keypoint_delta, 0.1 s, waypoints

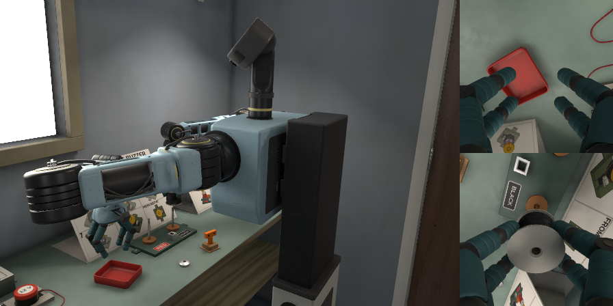R -191 466 1252, 0 100 0, -98 0 21, 32, tips 19 -25 130, 19 24 130, -19 26 131, -19 -26 131. L -301 491 890, 0 100 0, -72 0 -70, 42, tips 18 29 131, 19 -29 131, -19 -29 131, -19 29 131. Base. Camera 622, 1 24 97, 100 -3 0

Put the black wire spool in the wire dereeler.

R498510495486499502514499497t499509497i499485495m499482494r499518495 L500500500497500496503500503t500500500i500500500m500500500r500500500 B500501500
